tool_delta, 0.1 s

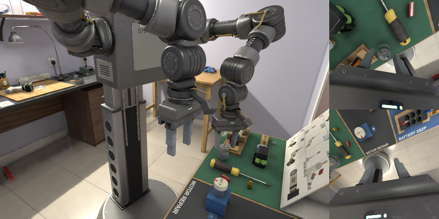R 39 282 432, 0 100 0, -65 0 -76, 54. L 233 424 652, -1 100 0, -99 -1 -16, 54. Base. Camera 1291, 0 39 92, 100 -1 0

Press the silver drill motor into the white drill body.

R499501499 L500501499500501500499
